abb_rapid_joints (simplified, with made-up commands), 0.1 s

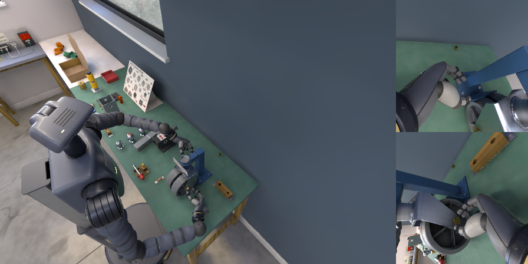R joints -5 15 7 86 88 -74 23, 425 -151 79, -17 98 0, 84 15 -52, 26, tips 15 27 125, 24 68 126, 7 67 126, -10 40 66, -22 39 59. L joints 34 42 -56 98 64 -39 70, 521 59 130, -17 -83 -53, -93 -5 37, 38, tips 15 -19 125, 24 -71 126, 6 -71 125, -10 -40 66, -21 -39 59. Torso joints 798. Base. Camera 235 -603 1178, 32 57 -76, 86 -50 -2
T_ROB_R: MoveAbsJ [-5.1,14.5,7.5,86.0,88.2,-74.1,23.4], v10, fine, tool0;
T_ROB_R: g_MoveTo 25.8;
T_ROB_R: Set_thumb [15.2,26.6,124.6];
T_ROB_R: Set_index [23.7,67.6,125.6];
T_ROB_R: Set_middle [6.6,67.2,125.7];
T_ROB_R: Set_ring [-9.9,40.3,66.0];
T_ROB_R: Set_little [-21.7,39.3,59.3];
T_ROB_L: MoveAbsJ [33.9,41.7,-55.9,98.3,64.3,-38.7,70.1], v10, fine, tool0;
T_ROB_L: g_MoveTo 37.5;
T_ROB_L: Set_thumb [15.1,-18.5,124.6];
T_ROB_L: Set_index [23.6,-71.1,125.6];
T_ROB_L: Set_middle [6.3,-71.0,125.4];
T_ROB_L: Set_ring [-10.0,-39.8,66.3];
T_ROB_L: Set_little [-21.5,-38.6,59.3];
Set_torso [797.7];
Set_base [0.0,0.0,0.0];

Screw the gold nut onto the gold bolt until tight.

T_ROB_R: MoveAbsJ [-5.0,14.5,7.5,85.9,88.2,-74.1,23.4], v10, fine, tool0;
T_ROB_R: g_MoveTo 26.1;
T_ROB_R: Set_thumb [15.3,26.4,124.8];
T_ROB_R: Set_index [23.2,67.4,125.5];
T_ROB_R: Set_middle [6.7,67.1,125.7];
T_ROB_R: Set_ring [-9.9,40.7,65.3];
T_ROB_R: Set_little [-21.5,39.2,59.1];
T_ROB_L: MoveAbsJ [41.6,38.7,-58.8,93.7,63.4,-43.9,60.5], v400, fine, tool0;
T_ROB_L: g_MoveTo 33.4;
T_ROB_L: Set_thumb [15.1,-21.5,124.6];
T_ROB_L: Set_index [23.6,-70.1,125.6];
T_ROB_L: Set_middle [6.3,-70.0,125.4];
T_ROB_L: Set_ring [-10.0,-40.8,66.3];
T_ROB_L: Set_little [-20.9,-39.0,58.8];
